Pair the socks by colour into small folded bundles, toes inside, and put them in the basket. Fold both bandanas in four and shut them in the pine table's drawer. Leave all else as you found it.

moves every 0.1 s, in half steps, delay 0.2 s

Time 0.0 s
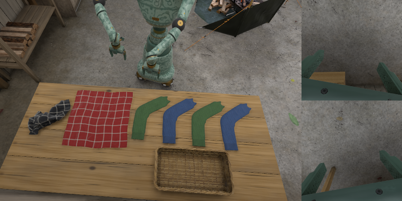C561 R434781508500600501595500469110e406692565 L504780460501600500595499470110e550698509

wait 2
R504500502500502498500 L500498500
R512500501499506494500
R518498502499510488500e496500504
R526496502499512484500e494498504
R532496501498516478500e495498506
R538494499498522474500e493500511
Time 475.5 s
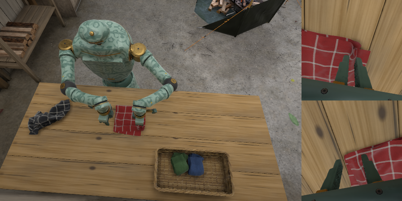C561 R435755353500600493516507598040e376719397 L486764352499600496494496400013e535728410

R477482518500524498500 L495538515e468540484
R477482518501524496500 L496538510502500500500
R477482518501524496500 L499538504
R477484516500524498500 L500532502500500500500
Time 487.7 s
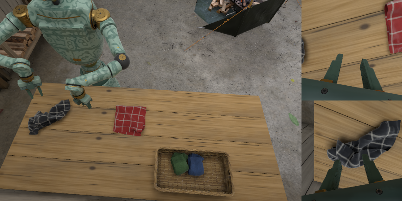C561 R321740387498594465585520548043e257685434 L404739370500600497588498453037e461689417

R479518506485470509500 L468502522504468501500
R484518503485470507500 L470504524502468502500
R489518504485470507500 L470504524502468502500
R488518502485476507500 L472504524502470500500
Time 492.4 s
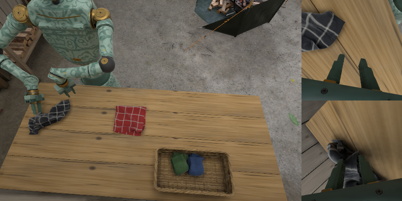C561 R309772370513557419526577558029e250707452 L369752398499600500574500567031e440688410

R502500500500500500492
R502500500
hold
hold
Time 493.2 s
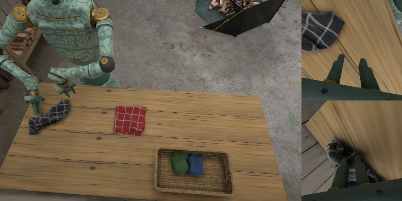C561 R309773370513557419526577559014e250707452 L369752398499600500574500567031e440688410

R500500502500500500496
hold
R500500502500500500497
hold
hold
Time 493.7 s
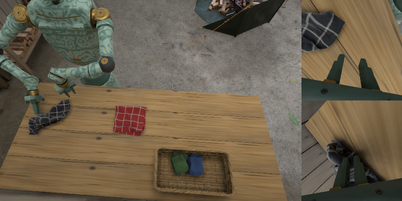C561 R309773370513557419526577559004e250707452 L369752398499600500574500567031e440688410

hold
R500500500500500500495
hold
hold
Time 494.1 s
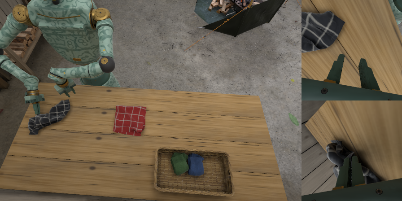C561 R309773370513557419526577559002e250707452 L369752398499600500574500567031e440688410

R500498502
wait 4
R500498500
hold
hold
hold
L474516501500492500497e471516499
L447532502500484500500e445528500
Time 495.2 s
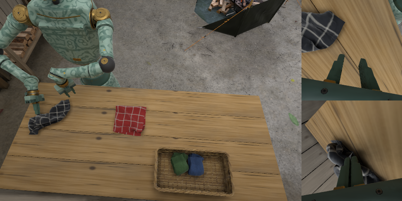C561 R309773370513557419526577559002e250707452 L369752398499600500574500567031e440688410

L435540502500482498500
L441538501498482500500
L453538501498482500500
L464538501498484502497
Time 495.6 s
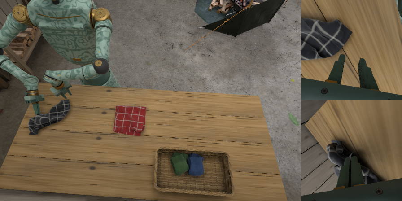C561 R309773370513557419526577559002e250707452 L358760398501600500566500575028e428694411

L472536501500486502500
L478534500500490500500
L484534499500494500500
L486532501498494500500
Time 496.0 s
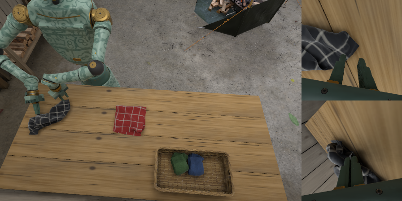C561 R309773370513557419526577559002e250707452 L352767398500600500559500581025e423697412

L490532502498494500500
L494528499498494500500
L498516500500496502500
hold
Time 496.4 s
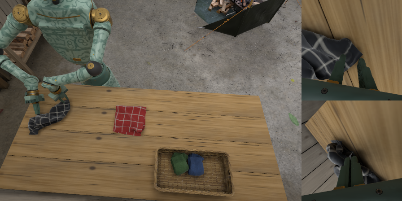C561 R309773370513557419526577559002e250707452 L350774398501600500555500583025e418701414

hold
hold
L500508502
L500516502
L500518502
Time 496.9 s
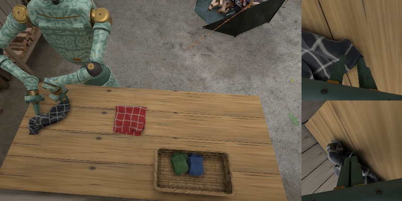C561 R309773370513557419526577559002e250707452 L349775398500600500554500584025e418703415

L502514502
L502510502
L500508502
L500506500
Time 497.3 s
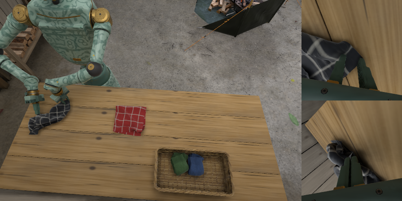C561 R309773370513557419526577559002e250707452 L350779398500600500554500584025e418705416

L500506500500500500497
L500502500500500500509
L500502502
L500502502500500500497
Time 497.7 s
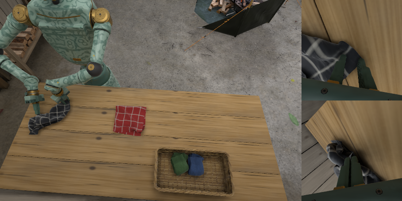C561 R309773370513557419526577559002e250707452 L350780398500600500554500584022e417705416

L500502500
hold
hold
hold
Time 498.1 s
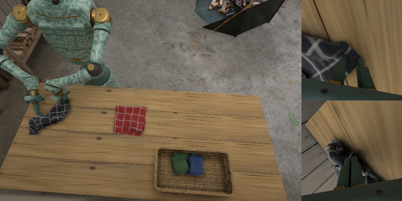C561 R309773370513557419526577559002e250707452 L350780398500600500554500584021e417705416

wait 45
L500502500500500500496
hold
L500502498500500500497
L497502496
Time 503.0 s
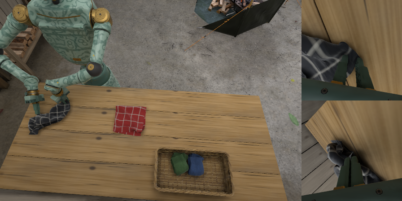C561 R309773370513557419526577559002e250707452 L350780398500600500554500584017e417705416

L497502496498500500496
L497502496
L497502494500500500497
L497502494
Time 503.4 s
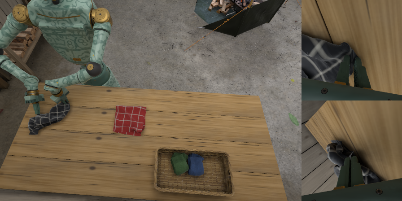C561 R309773370513557419526577559002e250707452 L349780397500600500554500584010e416705416

L497502494500500500497
hold
L499502496500500500505
L500502498
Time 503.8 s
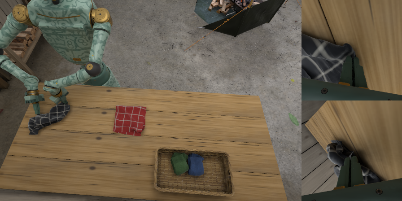C561 R309773370513557419526577559002e250707452 L348780396500600500554500584002e415705416

L500502500500500500495
L500502500
hold
hold
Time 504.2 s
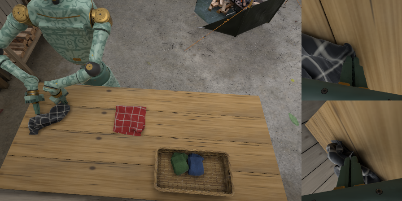C561 R309773370513557419526577559002e250707452 L348780396500600500554500584002e415705416

L500502500
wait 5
L500498500
L500494500
L500484500
L500474502
L500466502
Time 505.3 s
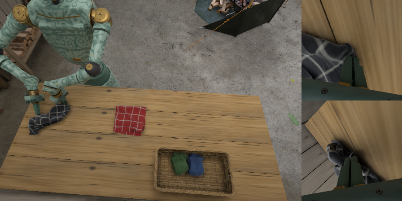C561 R309773370513557419526577559002e250707452 L348780396500600500554500584002e415705416

L502460502
L502466502
L502482502
hold
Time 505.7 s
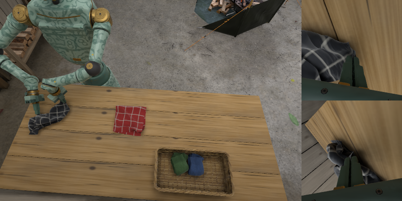C561 R309773370513557419526577559002e250707452 L348772396500600500554500584002e417701414

hold
hold
R500484500501496506500 L507486497498510500500
R500470500505494513500 L517474493496518499500
R502464498505494515500e496466480 L523466492494524499500
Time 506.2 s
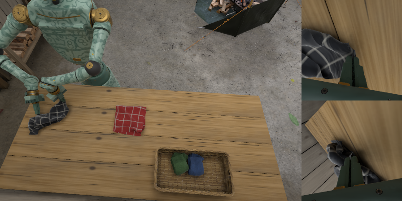C561 R309773370513558419525577559002e250706452 L348771396500600500555500584002e418700413

R502464498505494515500 L523466492496524499500
R499462496505494515500 L522464490496524499500
R499460496505494515500 L522464488496524499500
R501458496505494517500 L522462488496524499500
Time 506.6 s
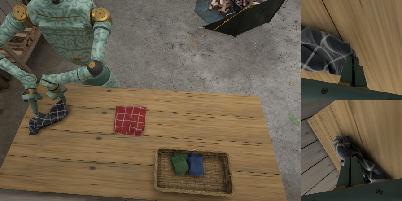C561 R309766370511561421515577562002e249701449 L352765394500600497567503575002e422697412

R504458497505494517500 L524462487496524499500
R504460497505494515500 L526462489496524499500
R501458496505496513500 L526460487496524499500
R503456495504498509500 L528460485493526495500
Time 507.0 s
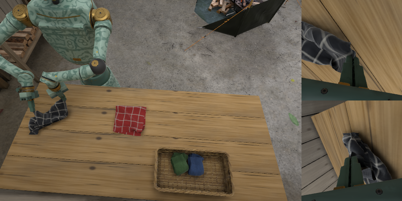C561 R309758369507565424503576565002e248695446 L357757391500600493578504562002e427692410

R505454495503502504500 L530458484491528494500
R505454493504504501500 L532458484491528494500
R505454493e502470487 L533456480491528494500
R505452493504504499500 L532456478491530494500
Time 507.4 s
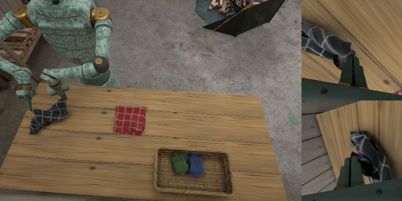C561 R310749368503567426497574567002e249690444 L363749388500599488589505546002e433687409

R505454495504504499500 L532454478490530492500
R507450493504504501500 L534454477490528492500
R509450492 L534454477491528494500
R509450492504504499500 L534452477491528494500
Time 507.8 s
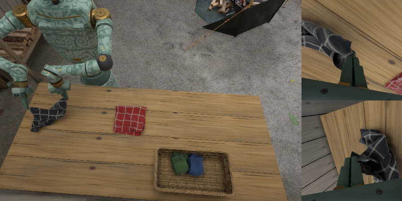C561 R311739366502570428499572570002e249684441 L370740384502598481597503525002e439682409

R509450492504504499500 L534450475489528494500
R507448493504504499500 L534450475488528492500
R507448493504504501500 L534448473490530492500
R509448492 L532450476491530494500e530490509
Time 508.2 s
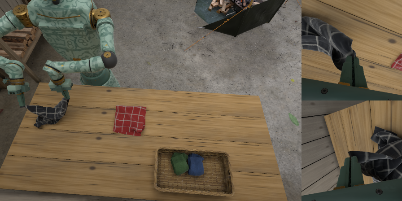C561 R313728364500572430501570572002e251678438 L378729378501596473600499502002e448676410

R509448492502502502500 L530448476491528494500e528492509
R507446493504504499500 L528448476491528494500
R507444493504504499500 L528446476488528492500
R507444493 L526444477488526490500
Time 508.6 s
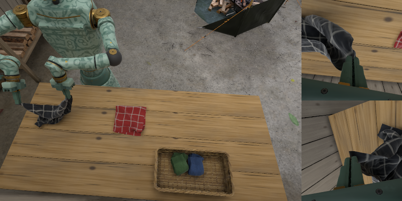C561 R314717363498573432502568573002e253671436 L384718372499594466598494481002e454674412

R508444490 L526442475486522488500
R508442490 L526442475486520488500
R508440490 L524442475486520488500
R507440493e511462496 L524440475485520487500
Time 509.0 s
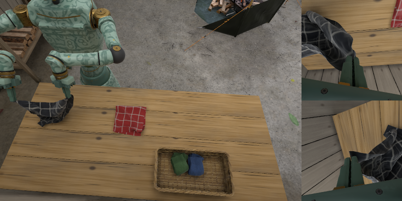C561 R316707361497574433504567574002e255667434 L389708368499591459593486466002e457671413

R509440492 L524438475485520487500
R508438490 L522438475486520488500
R508436490 L522436475486520488500
R508436490 L522434475485520487500
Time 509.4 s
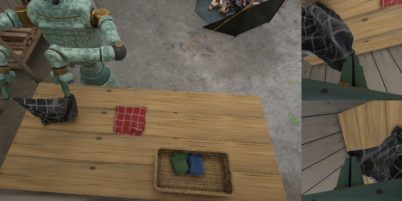C561 R317694359497574433504567574002e257660433 L394695362500587450585474455002e459666414

R508434490 L519434474485520487500
R506434491 L517434474486520488500
R508436490 L517432474486520488500
R508434490 L516430475486520488500
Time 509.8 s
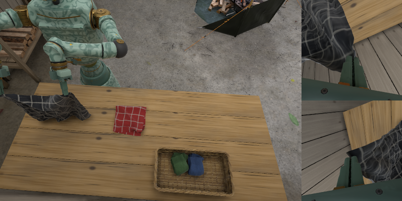C561 R319681356497574433504567574002e261653432 L398682356499581442575462446002e461663415

R509436492 L514436477488518488500
R505458495 L510458486490512492500
hold
hold
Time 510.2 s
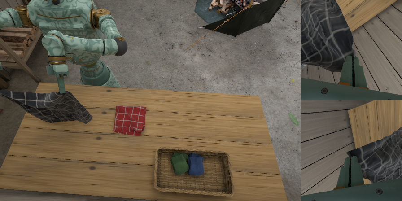C561 R321666354497574433504567574002e266646431 L402667350497575434562450440002e461659416

hold
hold
hold
hold
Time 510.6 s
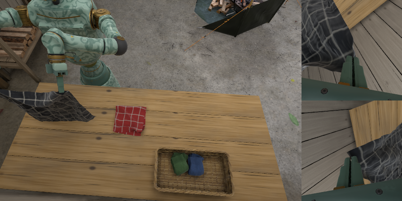C561 R321666354497574433504567574002e266646431 L402666350497574433561449440002e461659416

R498500502 L500500502
R497508505 L507506503e504514499
R496516509 L512516508500502498500e511518502
R494522511 L514522510
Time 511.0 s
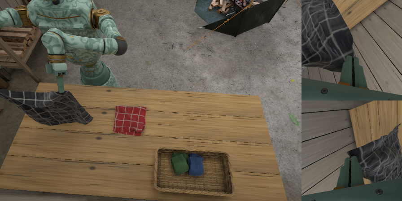C561 R321666354497574433504567574002e266646431 L402666350497574433561449440002e461659416

R495522515 L515522513500502498500
R493526518 L512526518502502498500
R494526520 L510528520502502498500
R496530523504500499500 L508530523504502497500
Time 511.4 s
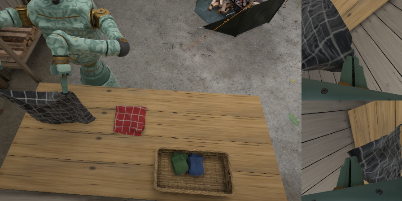C561 R320670356497574433504567574002e264648432 L405670352497574433560448439002e464663417

R499532529506500501500 L506532529506502499500
R500534535508500500500 L505534536508500499500
R502536540508500500500 L504536540508500499500
R501538547508500500500 L502538544508500500500
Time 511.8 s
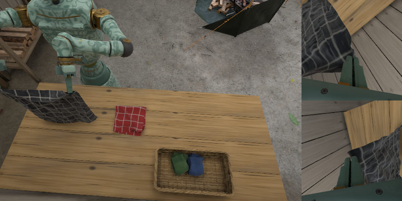C561 R319676361497576435504566575002e260650434 L406677357497576435559449437002e468665419

R501540549508500499500 L501540549508500500500
R505540550510500498500 L501540549510500500500
R505540550510500500500 L501540549510500498500
R503540548508500500500 L501540549508500499500
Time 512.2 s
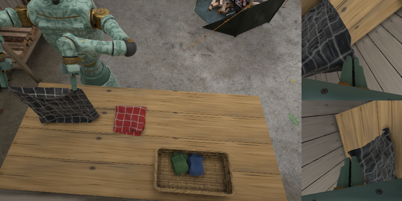C561 R319685371497579439504561579002e256652436 L407686367497579439559452434002e474667422

R503540546508500500500 L501540549508500499500
R503540546510500500500 L501540547510500500500
R502540544514500499500 L502540544514500499500
R503542546514500499500 L502542544514500499500
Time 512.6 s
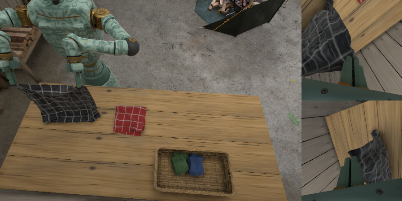C561 R320693380497582443504557582002e255653438 L407693376497582443558455432002e476668424

R503542546514500499500 L502540544514500499500
R502542544514500499500 L502542544514502499500
R502540544514500499500 L502542544514502499500
R502540544514500499500 L502540544514500499500e507518505
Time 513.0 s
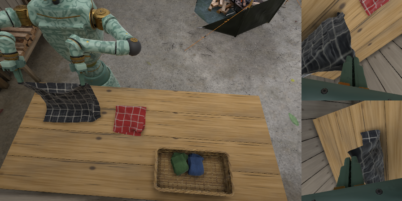C561 R321702389498587451504549587002e253655438 L408702385498587451558462428002e478670426

R502540544514500499500 L502538542514500499500
R502538540514500499500 L502538540514500499500
R502536540514500499500 L502538540514500499500
R501534538514500499500 L501534538514500499500
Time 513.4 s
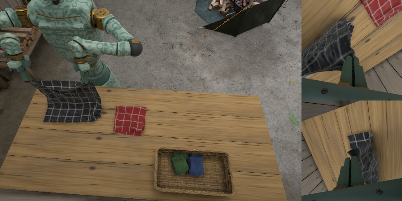C561 R321710398498592460505540592002e252657439 L408711394498592460558469425002e480673427

R501532538514500499500 L501532536514500499500
R503532536514500499500 L501532536514500499500
R503532536514500499500 L503532536514500499500
R503530536514500499500 L503530536514500499500
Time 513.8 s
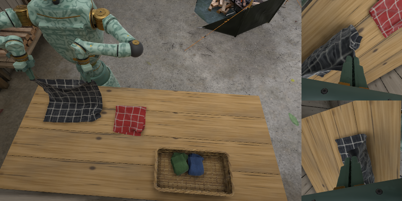C561 R321718406498595469505531595002e252660438 L408718402498595470558476422002e481675428

R500530535514500499500 L500528535514500499500
R500528535514500499500 L500528535514500499500
R502528532514500499500 L502528532514500499500
R502526532514500499500 L502526532514500499500
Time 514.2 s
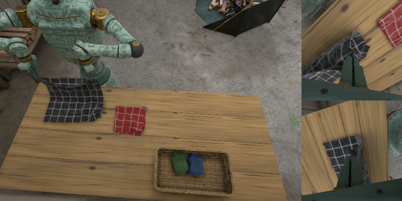C561 R322725414499598479505521598002e252662438 L409725409499598479558484420002e481677429

R502526530514500499500 L502526530514500499500
R502524530514500499500 L502526530514500499500
R501522528514500499500 L501522528512500500500
R501512518 L501512516508500500500
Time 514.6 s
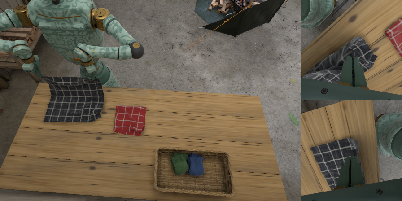C561 R322731421499600490505510599002e252666437 L409731417499600490558492419002e482681429

hold
hold
R500500500
hold
